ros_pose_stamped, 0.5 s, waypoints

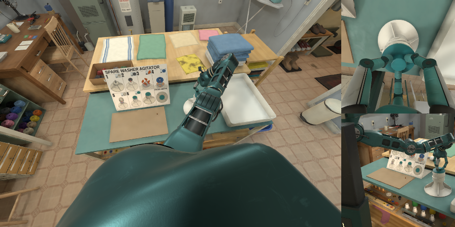R 407 -459 190, 0 0 -100, -66 -75 0, 33, tips 0 -23 153, 22 13 153, -23 13 152. Camera 88 -35 767, 43 -26 -86, -51 -86 0
pose: {position: {x: 0.4069, y: -0.4595, z: 0.1904}, orientation: {x: 0.935, y: -0.355, z: 0.003, w: 0.001}}
gripper: {position: 0.0332}
thumb: {thumb_x: 0.0000, thumb_y: -0.0230, thumb_z: 0.1532}
index: {index_x: 0.0220, index_y: 0.0127, index_z: 0.1533}
middle: {middle_x: -0.0227, middle_y: 0.0131, middle_z: 0.1525}

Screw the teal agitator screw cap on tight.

pose: {position: {x: 0.4069, y: -0.4598, z: 0.1813}, orientation: {x: 0.935, y: -0.356, z: 0.002, w: 0.001}}
gripper: {position: 0.0159}
thumb: {thumb_x: 0.0000, thumb_y: -0.0062, thumb_z: 0.1439}
index: {index_x: -0.0010, index_y: 0.0001, index_z: 0.1393}
middle: {middle_x: 0.0014, middle_y: -0.0005, middle_z: 0.1401}
